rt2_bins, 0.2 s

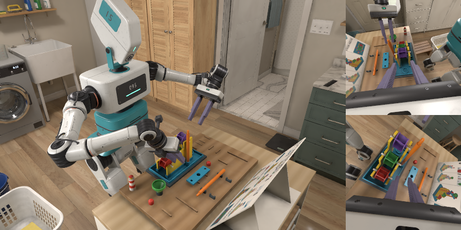R 510 -136 138, 11 54 -84, 95 20 25, 30. L 463 73 209, -9 -70 -71, -99 12 0, 48. Camera 987 -792 832, -52 69 -51, 81 59 -3

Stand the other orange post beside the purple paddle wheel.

0 152 119 118 148 144 114 196 128 128 128 128 128 128 159
